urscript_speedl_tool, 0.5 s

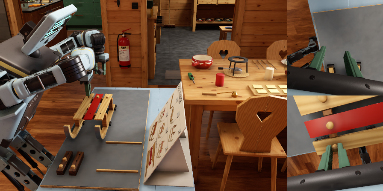R -313 644 1427, 1 100 0, -6 0 -100, 14. L -277 609 1657, 0 100 -1, 92 0 -39, 44. Base. Camera 777, -1 42 91, 100 1 0

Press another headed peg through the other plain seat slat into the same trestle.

speedl(in_tool([0.001, 0.000, 0.011, 0.00, 0.00, 0.00]), a=5) # right
rq_move(254) # right
speedl(in_tool([0.000, 0.000, 0.000, 0.00, 0.00, 0.00]), a=5) # left
rq_move(154) # left
set_base([0.000, 0.000, 0.000])
